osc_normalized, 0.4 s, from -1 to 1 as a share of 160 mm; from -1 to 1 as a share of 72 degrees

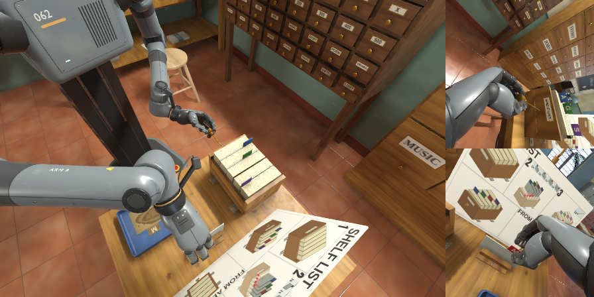R 684 -159 115, 4 -1 -100, 96 -27 4, 20, tips 17 28 123, 25 64 125, 6 65 124, -14 65 121. L 441 144 61, 97 -26 -2, -23 -89 40, 13, tips 16 -34 123, 25 -64 125, 6 -64 124, -14 -59 121. Camera 792 -212 661, -35 45 -82, 77 64 2

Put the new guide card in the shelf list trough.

[0.001, 0.004, -0.067, 0.003, -0.005, -0.007, 0.86, -0.006, 0.032, 0.000, -0.005, -0.056, 0.000, 0.000, -0.043, 0.001, 0.004, -0.045, 0.000, 0.000, 0.000, 0.000, 0.000, 0.000, 0.000, 0.99, 0.000, 0.000, 0.000, 0.000, 0.000, 0.000, 0.000, 0.000, 0.000, 0.000, 0.000, 0.000]
